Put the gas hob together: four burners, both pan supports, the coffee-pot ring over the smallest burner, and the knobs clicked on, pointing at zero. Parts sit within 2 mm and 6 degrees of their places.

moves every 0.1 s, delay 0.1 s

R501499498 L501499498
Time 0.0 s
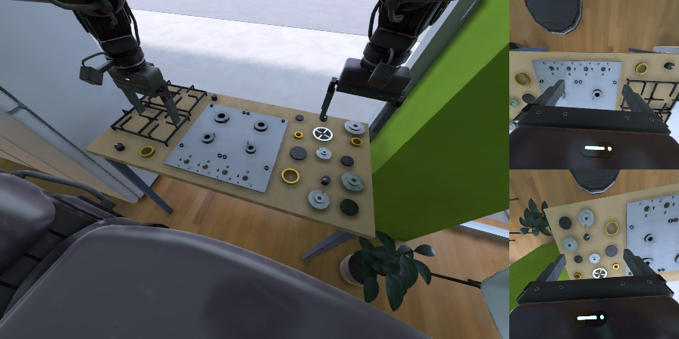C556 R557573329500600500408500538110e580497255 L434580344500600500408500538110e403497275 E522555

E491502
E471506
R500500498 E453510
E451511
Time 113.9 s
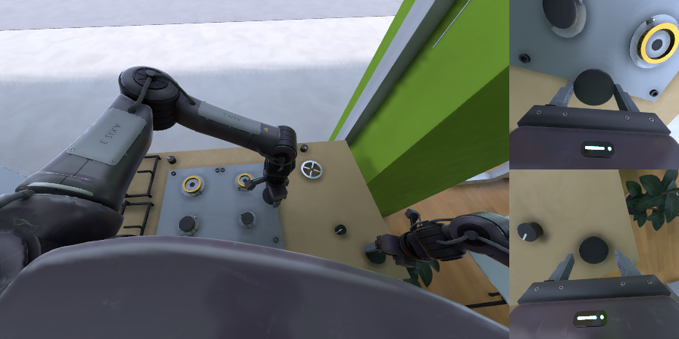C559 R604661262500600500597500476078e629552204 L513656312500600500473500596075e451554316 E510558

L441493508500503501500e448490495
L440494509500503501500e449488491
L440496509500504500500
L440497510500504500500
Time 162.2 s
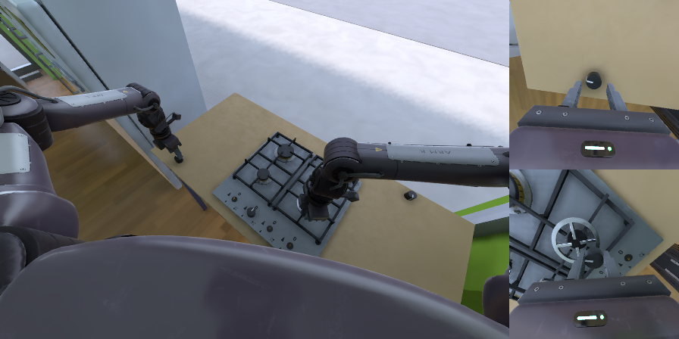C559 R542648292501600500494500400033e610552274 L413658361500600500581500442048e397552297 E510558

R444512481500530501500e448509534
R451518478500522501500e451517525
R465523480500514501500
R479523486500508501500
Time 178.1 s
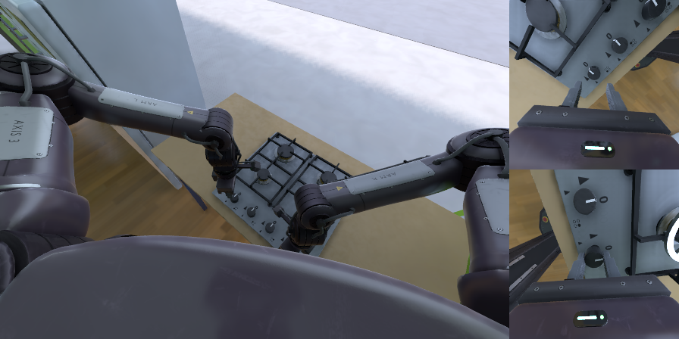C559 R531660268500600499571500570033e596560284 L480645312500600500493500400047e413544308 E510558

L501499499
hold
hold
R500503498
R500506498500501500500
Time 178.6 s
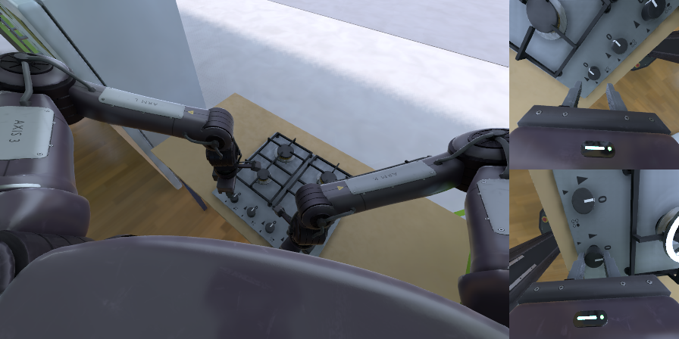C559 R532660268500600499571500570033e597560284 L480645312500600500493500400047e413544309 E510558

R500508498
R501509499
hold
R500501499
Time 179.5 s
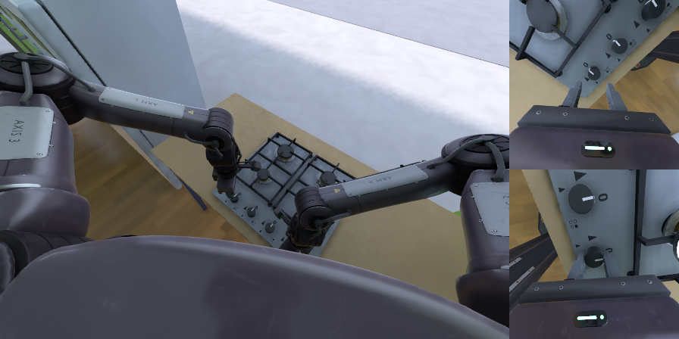C559 R532665268500600499572501570033e596563284 L480645312500600500493500400047e413544309 E510558

R500515499
R501511499
R501503498
R501501498
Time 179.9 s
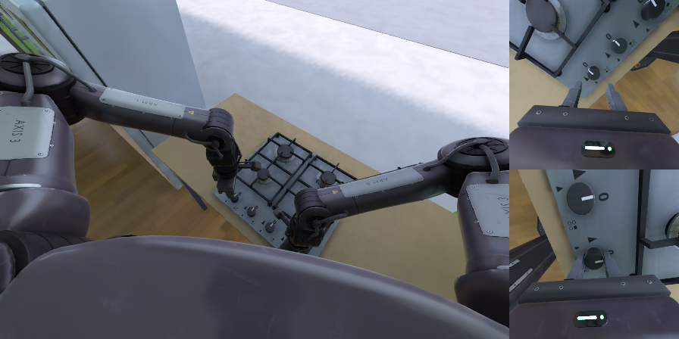C559 R532667269500600500572500570033e596564284 L480645313500600500493500400047e414545309 E510558

hold
hold
hold
R501500499
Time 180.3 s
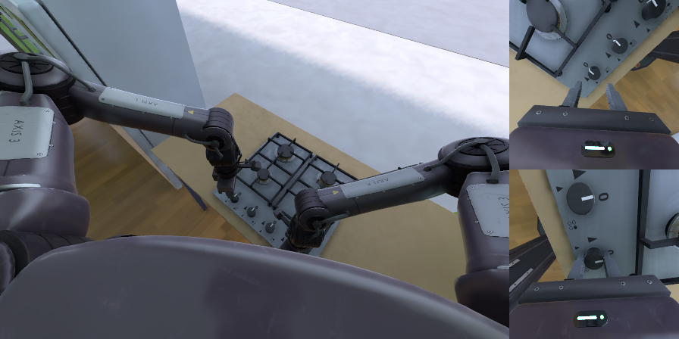C559 R532667268500600500572500570033e596564284 L480645312500600500493500400047e413544309 E510558

R500498499
hold
hold
R500498499500500500517 L500499499500500500504
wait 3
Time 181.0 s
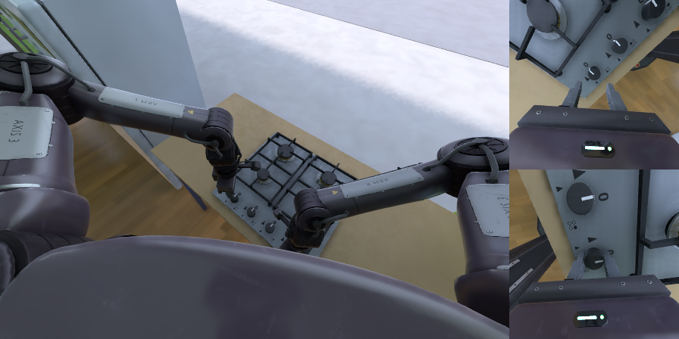C559 R532667268500600500572500570040e596564284 L480644312500600500493500400047e413544309 E510558

hold
hold
R501494499 L499495499
R501484499 L498486499
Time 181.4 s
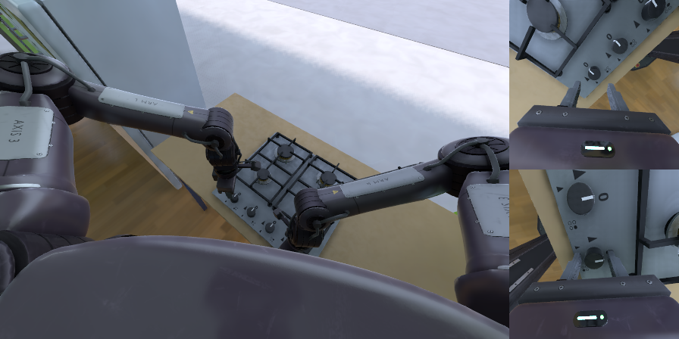C559 R532666268500600500572500570050e596564284 L480644312500600500493500400051e413544309 E510558

R502470500 L490476500
R505455501 L479468502e480479485
R514447507 L470471504e473476479
R527448514 L466482504e471487477
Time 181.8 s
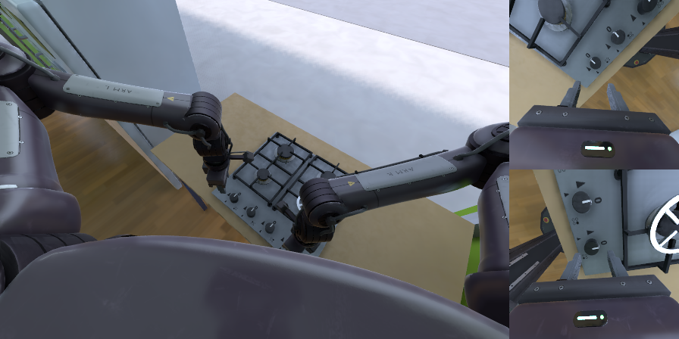C559 R534650269500600500572500570050e599555283 L473633313500600500493500400051e407538304 E510558

R539455521e541459460 L471494504e477498481
R547465527e538462451 L481503503500500501500
R550476529500500500500e533477450 L490506502
R548487527 L497503500
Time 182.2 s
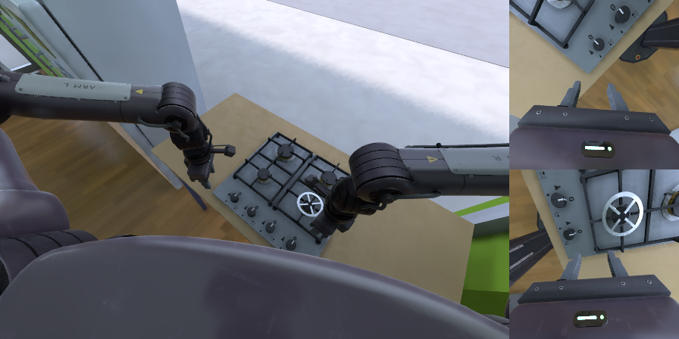C559 R551632280500600500572500570050e616538267 L462631316500600500493500400051e397535297 E510558

R538497521
R525504514
R513505507
R504502502
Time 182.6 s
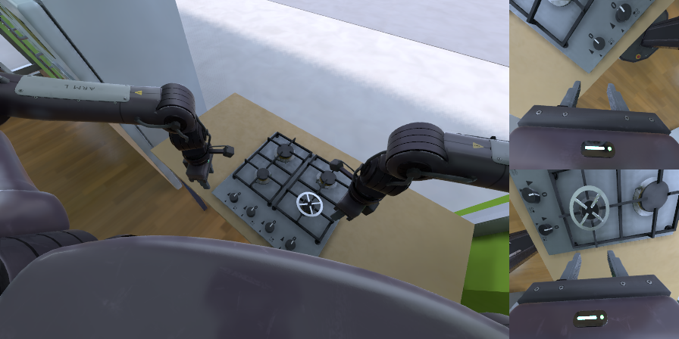C559 R565631288500600500572501570050e624537252 L461632316500600500493500400051e396536296 E510558

R500500500
hold
hold
hold
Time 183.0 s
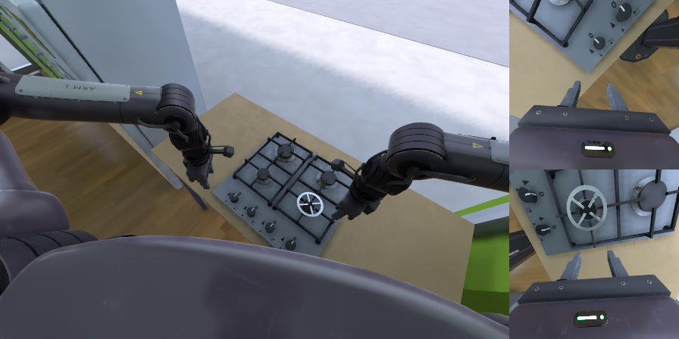C559 R566632289500600500572500570050e624538252 L462632316500600500493500400051e396536296 E510558

hold
hold
hold
hold
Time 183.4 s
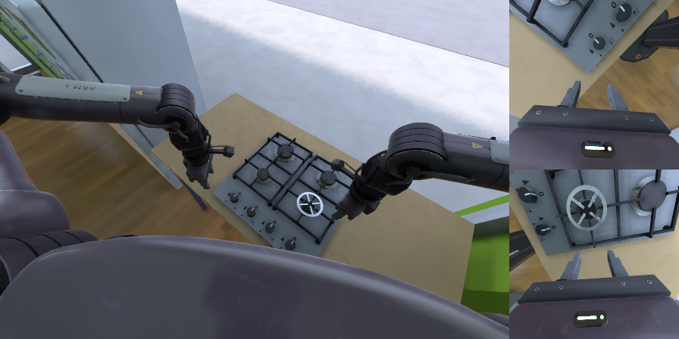C559 R566632289500600500572500570050e624538252 L462632316500600500493500400051e396536296 E510558

hold
hold
hold
hold
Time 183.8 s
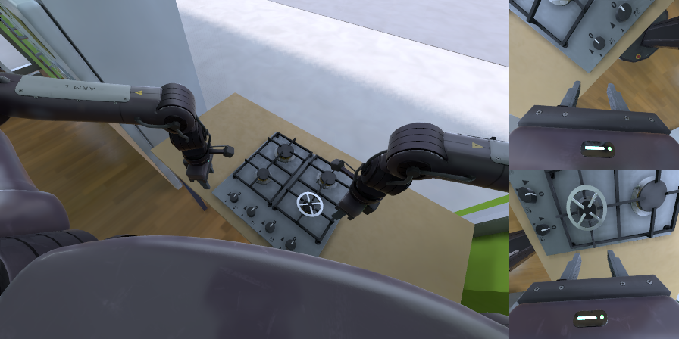C559 R566632289500600500572500570050e624538252 L462632316500600500493500400051e396536296 E510558

done
